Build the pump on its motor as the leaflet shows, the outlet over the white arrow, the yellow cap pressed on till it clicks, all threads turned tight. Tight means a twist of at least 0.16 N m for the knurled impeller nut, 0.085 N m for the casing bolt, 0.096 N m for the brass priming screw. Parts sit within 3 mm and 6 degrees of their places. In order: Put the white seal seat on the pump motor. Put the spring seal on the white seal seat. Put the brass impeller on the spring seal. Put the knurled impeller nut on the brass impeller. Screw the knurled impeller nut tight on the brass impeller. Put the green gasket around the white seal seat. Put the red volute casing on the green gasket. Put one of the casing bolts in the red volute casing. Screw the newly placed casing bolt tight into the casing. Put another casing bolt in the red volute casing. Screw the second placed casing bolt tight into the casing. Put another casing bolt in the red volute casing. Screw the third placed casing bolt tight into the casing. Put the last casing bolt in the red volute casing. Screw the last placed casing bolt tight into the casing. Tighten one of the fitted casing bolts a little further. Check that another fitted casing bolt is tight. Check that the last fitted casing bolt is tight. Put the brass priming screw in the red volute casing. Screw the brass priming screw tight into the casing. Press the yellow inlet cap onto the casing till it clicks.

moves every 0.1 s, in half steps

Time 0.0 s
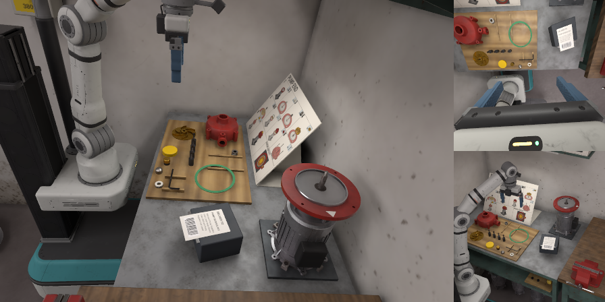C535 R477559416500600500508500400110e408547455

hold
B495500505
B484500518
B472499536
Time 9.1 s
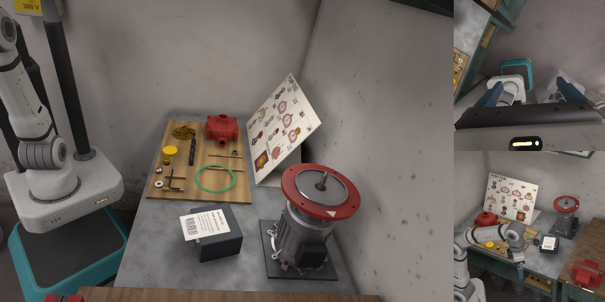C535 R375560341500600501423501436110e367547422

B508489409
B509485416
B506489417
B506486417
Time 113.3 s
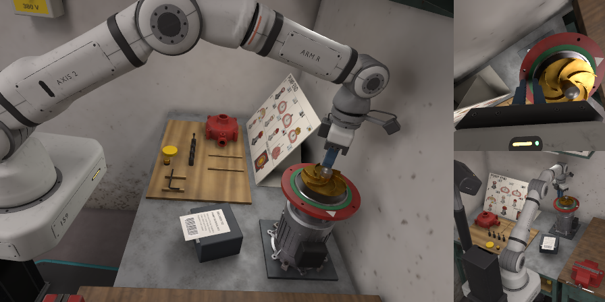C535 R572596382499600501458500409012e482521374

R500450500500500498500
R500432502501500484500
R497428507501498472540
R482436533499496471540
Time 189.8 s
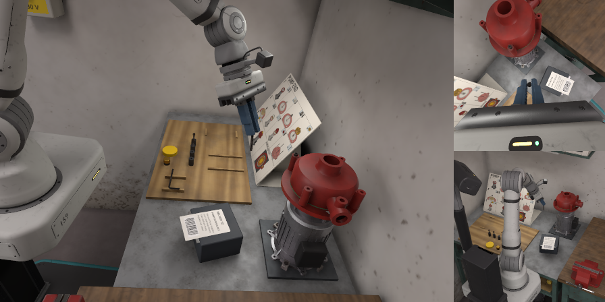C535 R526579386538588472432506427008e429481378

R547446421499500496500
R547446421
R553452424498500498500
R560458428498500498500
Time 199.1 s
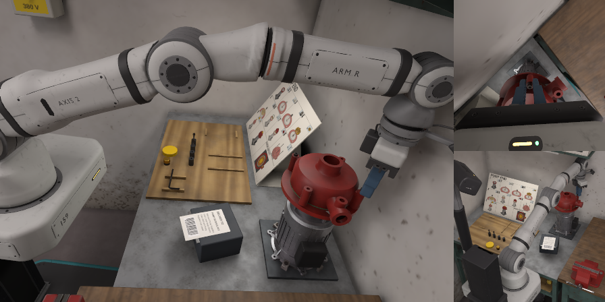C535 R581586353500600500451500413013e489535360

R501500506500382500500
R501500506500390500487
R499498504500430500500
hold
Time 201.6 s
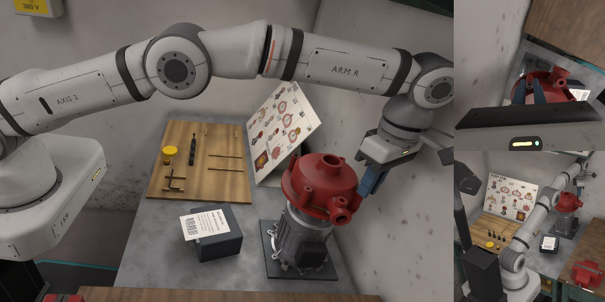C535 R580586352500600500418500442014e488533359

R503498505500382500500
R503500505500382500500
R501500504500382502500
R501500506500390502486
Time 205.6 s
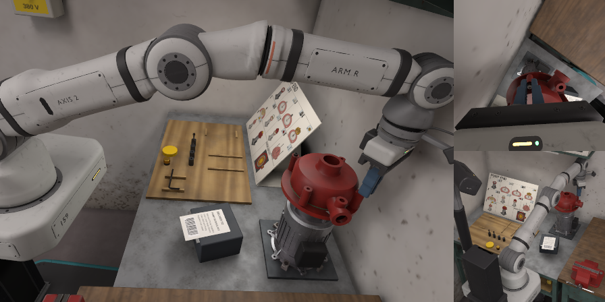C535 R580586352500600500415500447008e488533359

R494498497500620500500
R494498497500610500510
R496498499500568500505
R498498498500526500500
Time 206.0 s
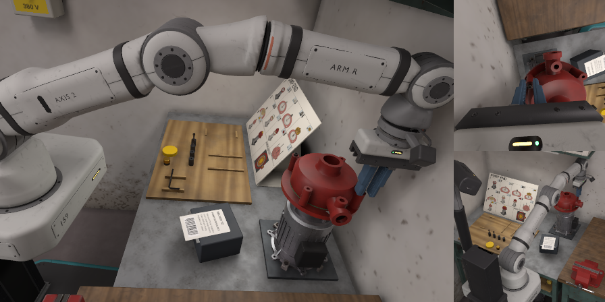C535 R579586352500600500400500508013e487531359

R500500500
hold
hold
hold
R500500500500450500500
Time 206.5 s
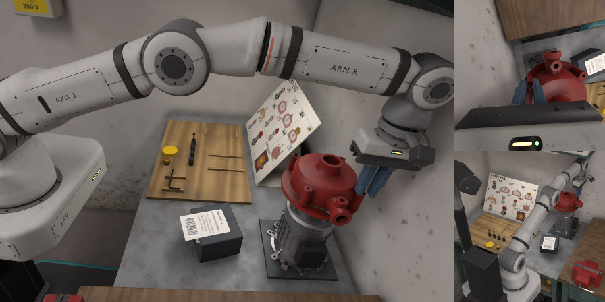C535 R580586352500600500400500509013e488532359

R504500501500400500500
R506500501500382500500
R504500503500382500500
R503498505500382500500
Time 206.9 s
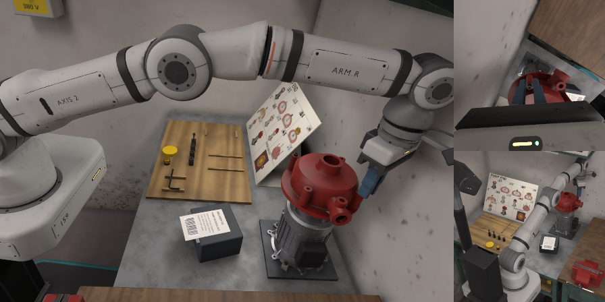C535 R581586352500600500425500434013e488534359

R503498507500382500500
R503500507500382500500
R499500506500390500486
R499500504500432500500
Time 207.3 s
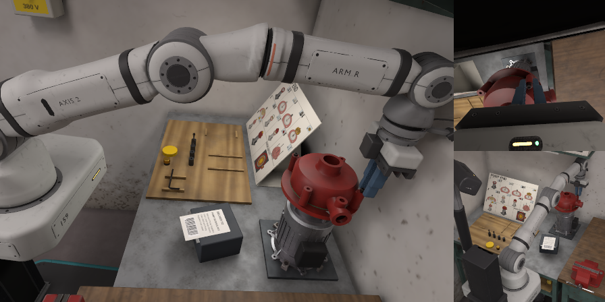C535 R581586353500600501502501400013e489534360

R500498500500476500500
hold
R501500496500508500500
R501500494498550500500
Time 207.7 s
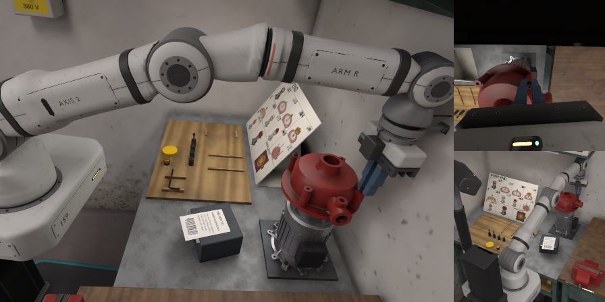C535 R581586354499600501511501401009e489535360

R500500492498596500500
R498500491500616500500
R498500491500620500500
R495500493500620500500
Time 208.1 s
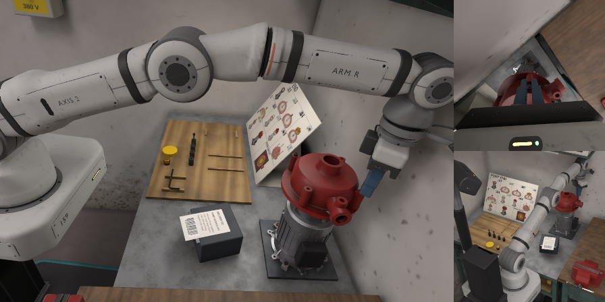C535 R581586353499600501438500421009e489534359

R495500493498620500500
R495500495498620500500
R495500495500612500510
R496500497500570500505
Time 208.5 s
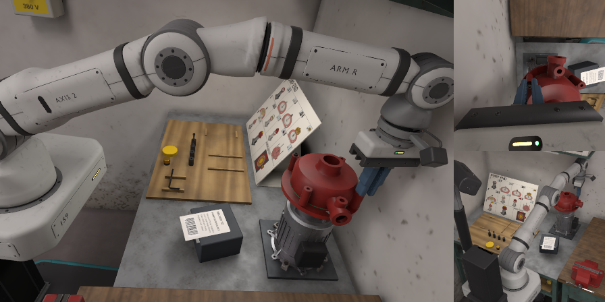C535 R580586352500600501400500497009e488532359

hold
R498500498500504500500
R500498500500494500500
R502498500500452500500
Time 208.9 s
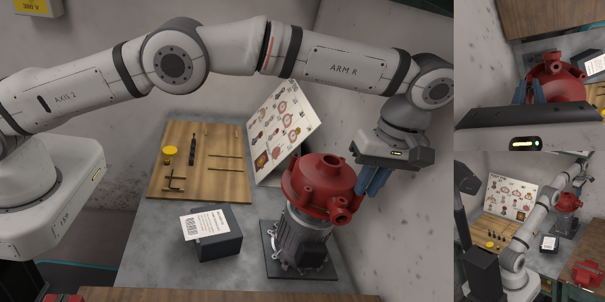C535 R579586352500600501400500506014e487531359

R504500501500408500500
R504500501500388500500
R506498503500384500500
R505498505500384500500
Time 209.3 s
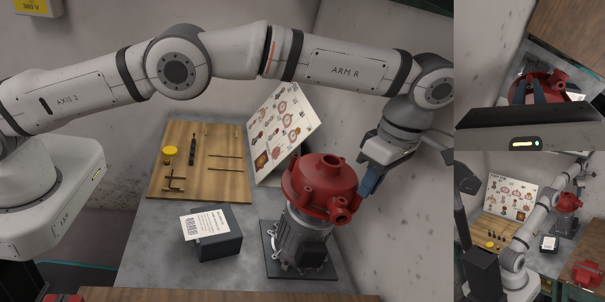C535 R580586352500600501424500435014e489534359

R503502505500384500500
R501500504500384500500
R499498506500392500486
R499500504500432500500
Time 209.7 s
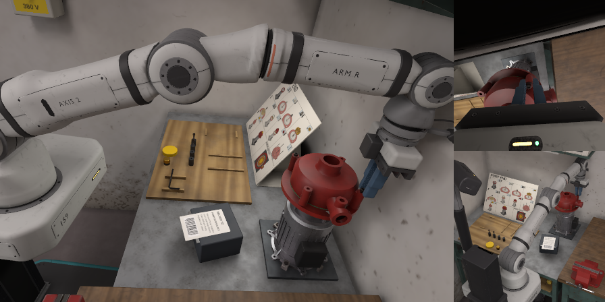C535 R581586353499600500499500400013e489535360

R500500502500476500500
hold
R499500496500508500500
R499500494500548500500
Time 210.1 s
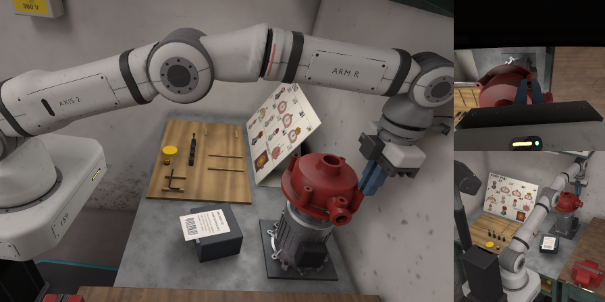C535 R581586354500600501508501400008e489535360

R500500492498592500500
R498500491498614500500
R496500491500618500500
R495500493500616500500
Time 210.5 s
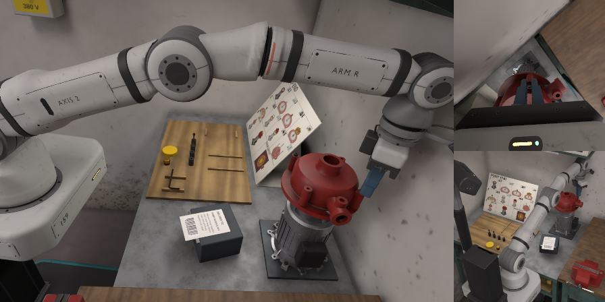C535 R581586353500600501437500422008e489534359

R495500493500616500500
R495500495500618500500
R494500497500610500510
R496500497500568500505
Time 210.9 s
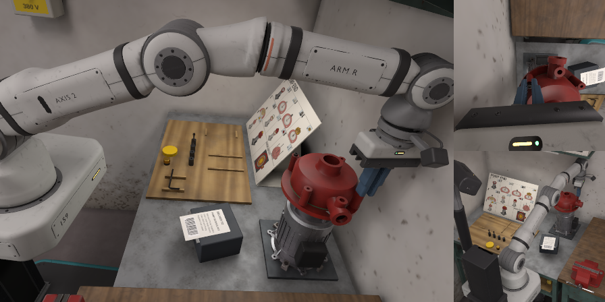C535 R580587352500600501400500496008e487531359

R498500498500524500500
hold
hold
hold
hold
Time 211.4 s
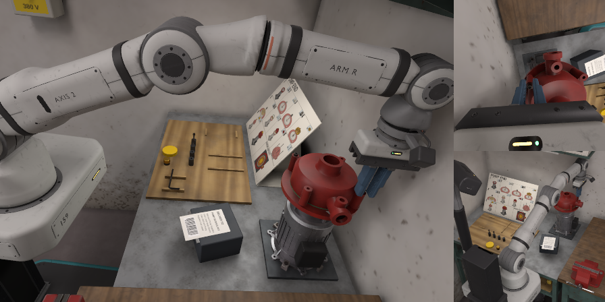C535 R579587352500600501400500506013e487531359

R502498500500454500500
R504498501500406500500
R504498501500388500500
R504500503500386500500
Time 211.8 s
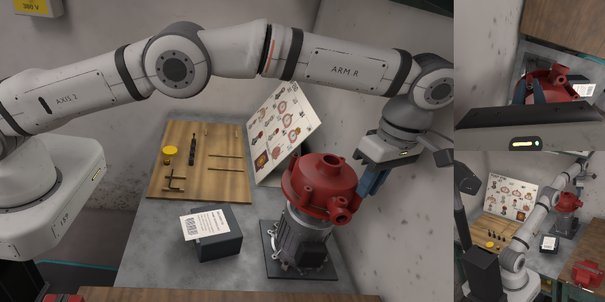C535 R580586352500600501412500453013e488533359

R503498505500386500500
R503500505500386500500
R501500504500386500500
R501500506500394500487
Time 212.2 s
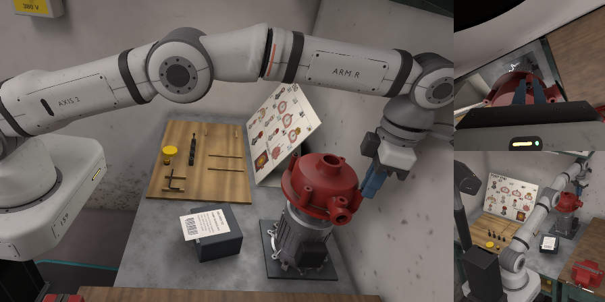C535 R581586353500600501479501402013e489535359

R499498504498434500500
hold
R498498498500498500500
R499498496500508500500
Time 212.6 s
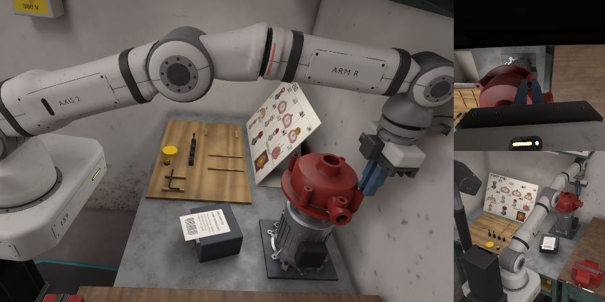C535 R581586354500600500508500400009e489535360

R499498494500548500500
R498500491500590500500
R498500491500610500500
R496500491500614500500
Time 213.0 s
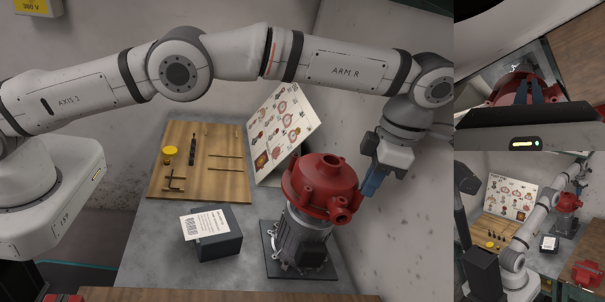C535 R581586353500600501455501411009e489534359

R495500493500614502500
R495500493500614502500
R495500495498614500500
R495500495498608500510
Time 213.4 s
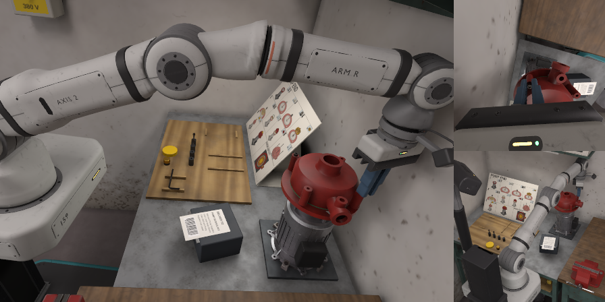C535 R580586352499600501403500474009e488533359

R496500497500568500505
R498498498500524500500
R498498500
hold
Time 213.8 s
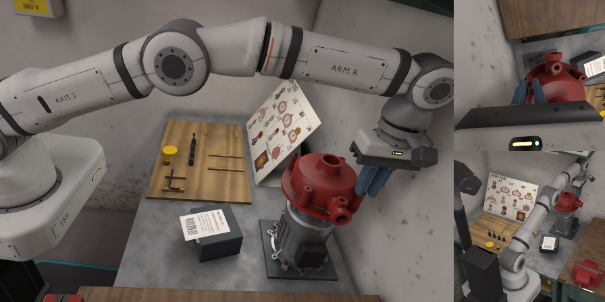C535 R579586352500600501400499505014e487531359

hold
R500500500500492500500
R502500500500454500500
R504500501500412500500
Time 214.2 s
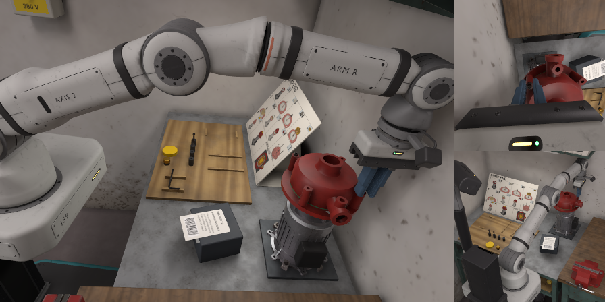C535 R580586352500600500401500490014e488532359

R506500503500392500500
R506498503500390500500
R504498503500390500500
R501500504500388500500
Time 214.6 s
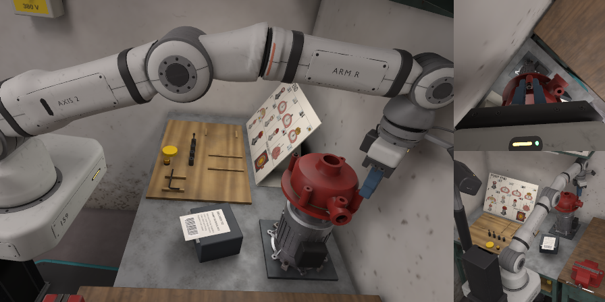C535 R581586352500600500439500420014e489534359

R501500506500388500500
R501500506500396500486
R501500504500436500500
R500498500500478500500
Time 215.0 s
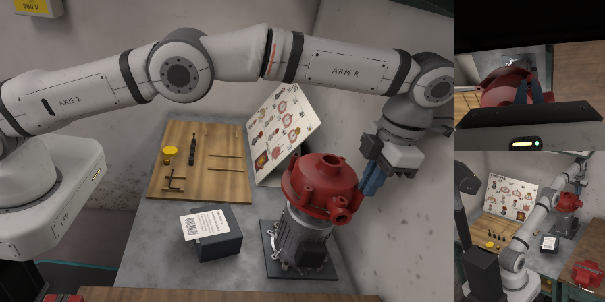C535 R581586354500600500504500400009e489535360

hold
R499498496500508500500
R499500494500546500500
R498500491500588500500
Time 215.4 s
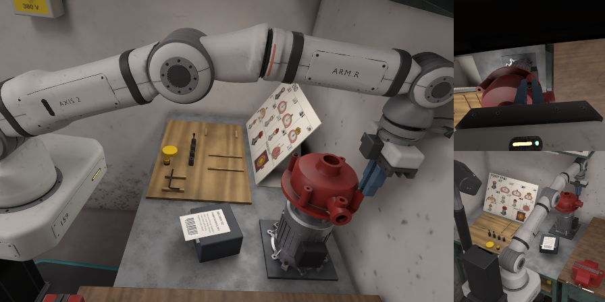C535 R581586354500600501492501400008e489535360

R498500491498608500500
R496500491498612500500
R495500493500612500500
R495500493500612500500
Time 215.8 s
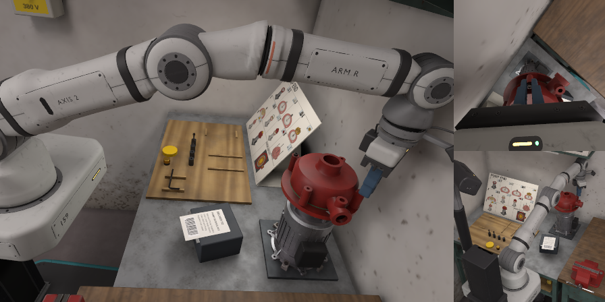C535 R580587352500600500423500437008e488533359

R495500495500612500500
R495500495500606500510
R496500497500566500505
R498500498500524500500
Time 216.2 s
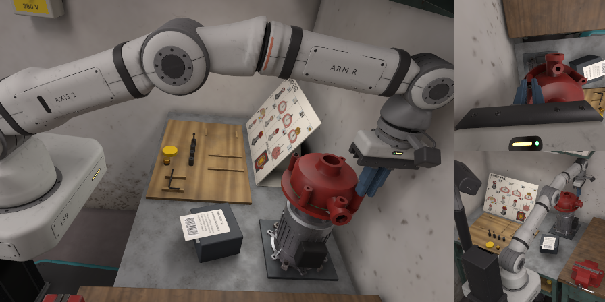C535 R579587352500600501400500500014e487531359

hold
hold
hold
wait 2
R502498500500456500500
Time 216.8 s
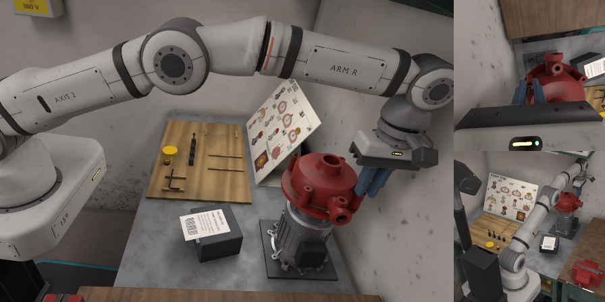C535 R579587352500600501400500502013e487531359

R504498501500410500500
R504500501500392500500
R504500503500392500500
R503498505500392500500
